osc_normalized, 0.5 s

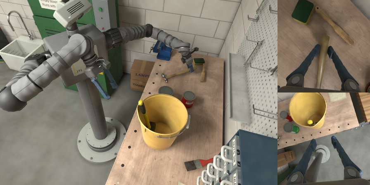R 447 -15 392, 38 22 -90, 49 -87 0, 58. L 330 764 57, 14 41 -90, 95 -32 0, 29. Camera 997 -255 1045, -53 39 -75, 58 81 1

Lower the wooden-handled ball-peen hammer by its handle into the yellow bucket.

[0.000, 0.000, 0.000, 0.000, 0.000, 0.000, 0.07, 0.306, -0.205, 0.506, 0.143, -0.079, -0.415, 0.62]
